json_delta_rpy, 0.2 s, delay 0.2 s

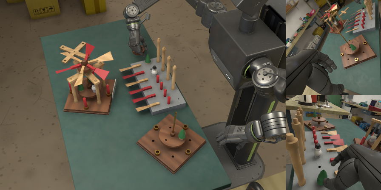R 351 -331 99, -40 31 -86, 62 79 0, 19, tips 13 17 104, 13 61 105, 5 36 62, -8 34 56, -18 33 50. L 294 370 265, 0 0 -100, -71 70 0, 36, tips 12 -15 104, 18 -63 105, 3 -64 105, -10 -64 102, -23 -66 92. Base. Camera 764 866 1233, -21 -62 -75, -94 33 -1

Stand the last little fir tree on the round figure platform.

{"right": {"position": {"x": -4.4, "y": 3.4, "z": -10.5}, "grip": 0.23}, "left": {"grip": 0.45}}
